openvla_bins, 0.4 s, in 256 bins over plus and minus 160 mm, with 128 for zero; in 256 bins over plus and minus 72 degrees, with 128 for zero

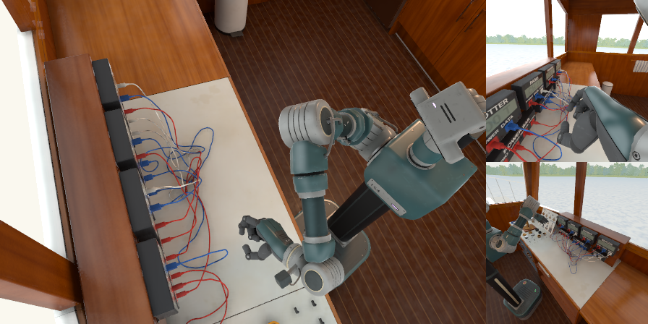R -4 195 878, -71 29 64, -22 -96 18, 11, tips 18 28 106, 18 66 108, 6 43 74, -10 40 66, -22 39 59. Base. Camera 1985, 8 -46 -89

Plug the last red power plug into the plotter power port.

done
